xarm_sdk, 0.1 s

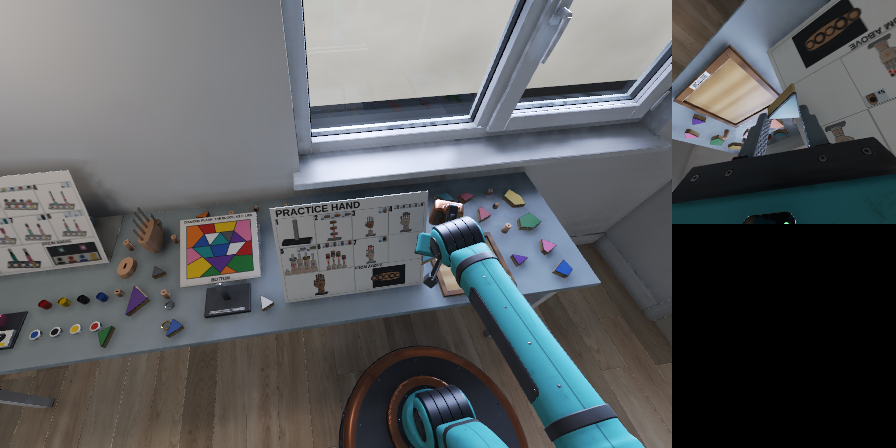R 401 -125 174, 34 -27 -90, 63 77 1, 42. Camera 140 298 898, 51 -26 -82, -45 -89 1
arm.set_servo_cartesian([400.9, -125.4, 173.7, 179.2, 25.7, 140.3])
arm.set_gripper_position(327)

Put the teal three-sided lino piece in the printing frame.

arm.set_servo_cartesian([394.4, -196.2, 148.1, 179.8, 26.2, 132.5])
arm.set_gripper_position(310)
